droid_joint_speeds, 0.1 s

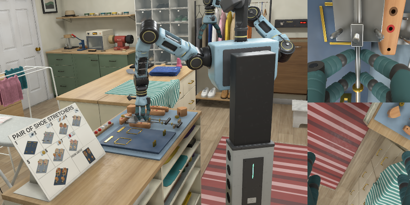R joints 134 -14 -120 35 147 -105 -45, 468 62 1376, 0 0 -100, 0 100 0, 112, tips 19 -66 131, 19 66 131, -19 66 131, -19 -66 131. L joints 18 131 -79 126 -73 27 -39, 152 530 981, 1 -1 -100, 88 -47 1, 3, tips 19 8 131, 19 -11 131, -19 -10 131, -19 8 131. Torso joints 827. Base. Camera -1503 590 1605, 95 -7 -31, -9 -99 -5

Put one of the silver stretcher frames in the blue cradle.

[-0.01, 0.00, 0.00, -0.01, 0.00, 0.00, 0.00, 0.00, 0.000, 0.000, 0.000, 0.000, 0.000, 0.000, 0.000, 0.000, 0.000, 0.000, 0.000, 0.000, -0.12, -0.13, -0.02, -0.05, -0.10, -0.14, 0.10, 1.00, 0.000, 0.000, 0.000, 0.000, 0.000, 0.000, 0.000, 0.000, 0.000, 0.000, 0.000, 0.000, 0.000, 0.000, 0.000, 0.00]
